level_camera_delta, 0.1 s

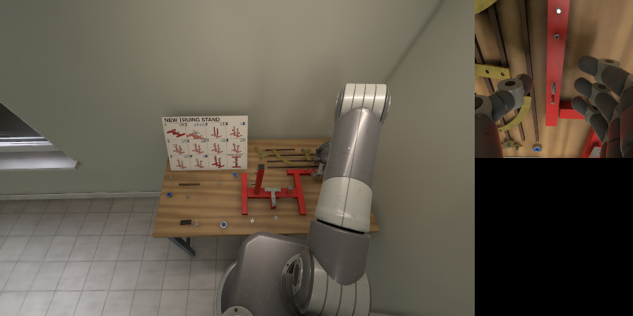R 419 909 547, -12 99 0, -1 0 -100, 52, tips 0 -39 176, 30 37 178, 0 37 178, -30 37 178. Base. Camera 981, 0 83 55, 100 0 0

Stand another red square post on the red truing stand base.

R498512499500500500493t500505500i500495500m500494500r500495500 B500500500
